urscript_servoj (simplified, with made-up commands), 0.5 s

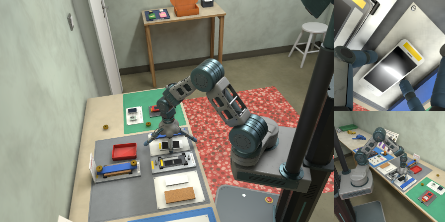R joints -69 90 34 108 0 38 51, 477 21 22, 0 0 -100, 32 -95 0, 63, tips 0 -41 157, 124 0 138, 0 41 157, -124 0 138. Torso joints 579. Base. Camera 147 935 1004, 27 -74 -62, -96 -28 -8
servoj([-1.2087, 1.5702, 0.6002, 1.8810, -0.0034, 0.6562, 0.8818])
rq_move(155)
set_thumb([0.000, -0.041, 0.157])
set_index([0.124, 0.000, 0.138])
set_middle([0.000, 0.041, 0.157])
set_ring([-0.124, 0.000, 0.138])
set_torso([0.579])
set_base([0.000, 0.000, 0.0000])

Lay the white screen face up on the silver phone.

servoj([-1.2085, 1.5694, 0.6028, 1.8808, -0.0034, 0.6552, 0.8820])
rq_move(197)
set_thumb([0.000, -0.031, 0.156])
set_index([0.119, 0.000, 0.142])
set_middle([0.000, 0.030, 0.155])
set_ring([-0.117, 0.000, 0.144])
set_base([0.000, 0.000, 0.0001])
